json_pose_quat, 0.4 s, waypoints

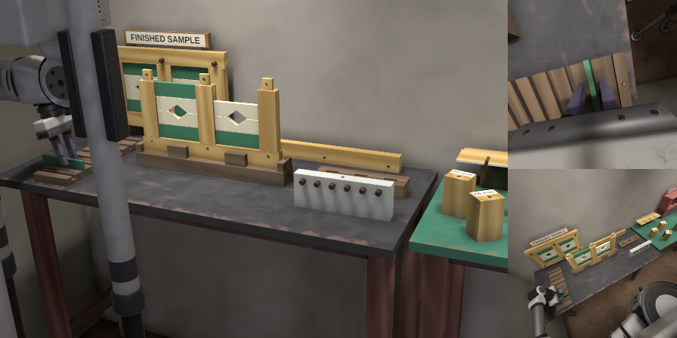R 551 359 48, 1 -24 -97, -100 2 -1, 27. Base. Camera -643 -821 630, 82 43 -37, 45 -89 -4
{"arm": {"position": [0.551, 0.359, 0.048], "rotation": [0.084, 0.696, -0.707, 0.089], "gripper": 0.027}, "base": [0.000, 0.000, 0.000]}

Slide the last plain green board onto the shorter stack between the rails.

{"arm": {"position": [0.551, 0.359, 0.038], "rotation": [0.083, 0.696, -0.708, 0.089], "gripper": 0.000}}
